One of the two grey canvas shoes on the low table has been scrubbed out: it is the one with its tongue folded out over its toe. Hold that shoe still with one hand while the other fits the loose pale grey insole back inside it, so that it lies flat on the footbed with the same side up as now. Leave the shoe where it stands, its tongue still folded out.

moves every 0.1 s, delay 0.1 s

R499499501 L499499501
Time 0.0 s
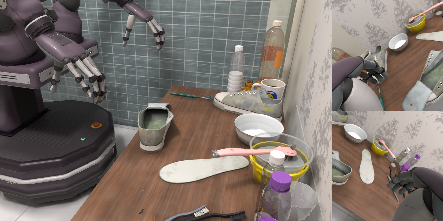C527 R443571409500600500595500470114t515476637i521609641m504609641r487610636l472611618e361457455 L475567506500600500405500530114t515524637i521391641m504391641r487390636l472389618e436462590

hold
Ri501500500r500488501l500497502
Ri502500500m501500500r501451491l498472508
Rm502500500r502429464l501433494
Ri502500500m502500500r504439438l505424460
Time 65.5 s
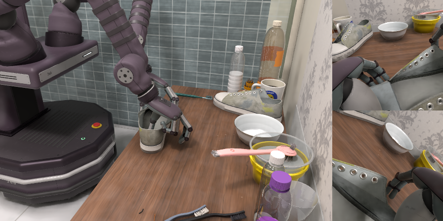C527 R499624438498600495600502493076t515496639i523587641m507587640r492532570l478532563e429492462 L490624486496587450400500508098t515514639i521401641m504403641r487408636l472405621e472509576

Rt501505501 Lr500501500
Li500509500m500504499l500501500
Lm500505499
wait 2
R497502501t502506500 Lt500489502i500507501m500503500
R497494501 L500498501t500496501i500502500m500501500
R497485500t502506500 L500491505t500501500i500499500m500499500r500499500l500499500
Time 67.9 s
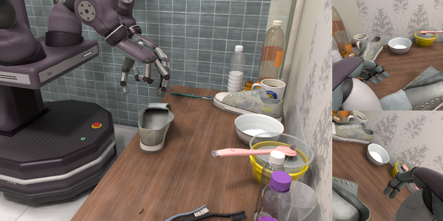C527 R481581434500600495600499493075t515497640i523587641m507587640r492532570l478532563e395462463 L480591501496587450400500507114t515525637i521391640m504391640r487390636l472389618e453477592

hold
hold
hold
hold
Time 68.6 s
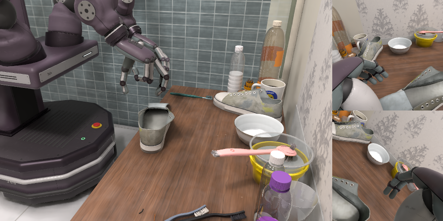C527 R481580433500600495600499493075t515497640i523587641m507587640r492532570l478532563e394462463 L480591501496587450400500508114t515525637i521391640m504391640r487390636l472389618e453477592

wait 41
Lt499500500
hold
hold
Lt501500500
hold
hold
Lt499500500
hold
hold
Lt501500500
hold
hold
hold
Lt499500500
hold
hold
Lt501500500
hold
hold
Lt499500500
hold
hold
Lt501501500
done
